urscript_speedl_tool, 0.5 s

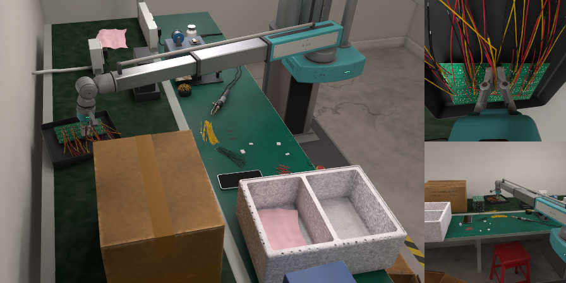R -461 1076 1379, -15 98 -10, -81 -18 -56, 2. Camera 1861, 2 62 78, 100 -3 0

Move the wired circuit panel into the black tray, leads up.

speedl(in_tool([0.000, 0.000, 0.004, 0.00, 0.00, 0.00]), a=5)
rq_move(255)
